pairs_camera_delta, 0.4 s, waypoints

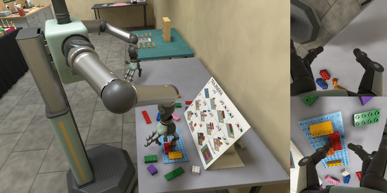R 106 237 954, 5 82 57, -100 1 7, 45, tips 0 -32 144, 23 100 132, 0 31 147, -23 93 137. L -78 -156 1538, 6 82 57, 68 -45 58, 76, tips 0 48 145, 23 -102 129, 0 -46 146, -23 -101 131. Base. Camera 1558, -6 -82 -57

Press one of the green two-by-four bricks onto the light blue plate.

R: position x=-32 y=+12 z=-19 rotation rx=+1.5 ry=+27.8 rz=+19.4 grip=+1 thumb thumb_x=+0 thumb_y=+0 thumb_z=+0 index index_x=+0 index_y=+3 index_z=-3 middle middle_x=+0 middle_y=+0 middle_z=+0 ring ring_x=+0 ring_y=+4 ring_z=-3 | L: position x=+0 y=+0 z=+1 rotation rx=+0.0 ry=+0.5 rz=+0.2 grip=-1 thumb thumb_x=+0 thumb_y=+0 thumb_z=+0 index index_x=+0 index_y=+1 index_z=+1 middle middle_x=+0 middle_y=+0 middle_z=+0 ring ring_x=+0 ring_y=-3 ring_z=-3 | base forward=+0 left=-1 turn_left=+0.0
